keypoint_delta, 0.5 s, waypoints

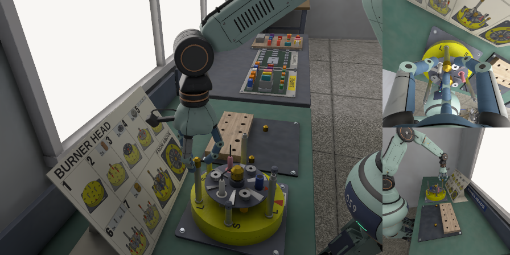R -9 408 540, -1 100 1, 38 0 93, 37, tips 0 -26 147, 23 13 146, -23 13 146. Base. Camera 1448, -3 51 86, 100 5 0

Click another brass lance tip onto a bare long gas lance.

R543459556498501506507501492t500500500i499500500m500500500 B500500500
